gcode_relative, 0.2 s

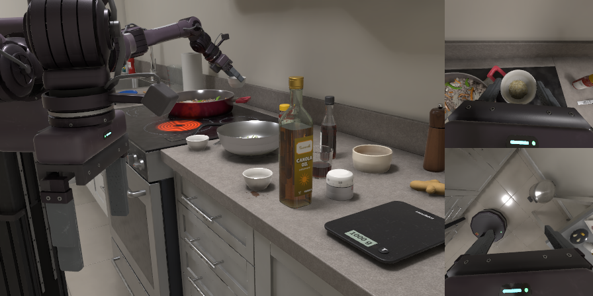R 364 -493 208, 0 0 -100, 0 -100 0, 110. L 327 882 176, 60 35 -72, 50 -87 0, 75. Base. Camera 578 -894 426, -17 94 -29, 99 17 -4

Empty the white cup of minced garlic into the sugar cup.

T2 G91 G1 X-9.2 Y4.1 Z-0.7 A1.0 B0.4 C-0.5 S65.0
